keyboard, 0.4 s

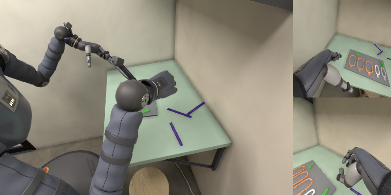R 10 327 438, -10 77 63, 85 -26 45, 7, tips 17 31 106, 18 63 107, 6 44 74, -10 40 66, -21 39 60. L -277 349 725, 38 72 -58, -77 -9 -63, 96, tips 15 12 123, 21 -106 124, 4 -106 125, -13 -107 122, -28 -104 102. Base. Camera 491, -6 65 76, 100 10 0

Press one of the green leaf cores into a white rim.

R> a24 f3 w36 k9 q14 l18
